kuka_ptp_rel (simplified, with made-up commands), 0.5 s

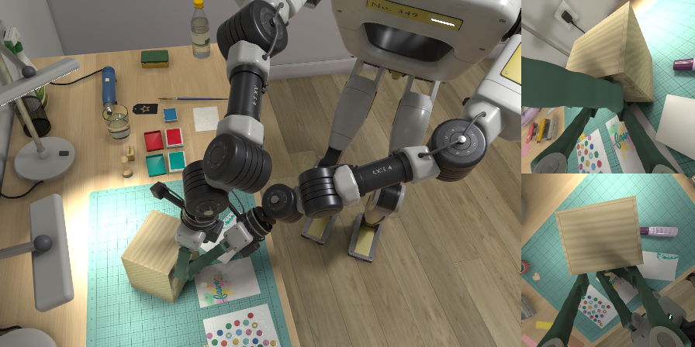R joints 132 -2 -135 31 -76 33 32, 769 -255 127, 1 -17 -98, -100 -4 0, 80. L joints 103 -14 -91 44 -20 -19 -156, 770 -254 69, 57 -58 -59, -73 -3 -68, 28. Torso joints 308. Camera 1182 35 993, -60 -22 -77, -39 92 5

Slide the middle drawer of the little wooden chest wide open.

R: PTP_REL {A1 -0.01, A2 -0.03, A3 -0.04, A4 -0.06, A5 -0.01, A6 0.05, A7 -0.04}
L: PTP_REL {A1 0.02, A2 -0.06, A3 0.00, A4 -0.13, A5 -0.04, A6 0.09, A7 0.02}
L: GRIP(10.5)
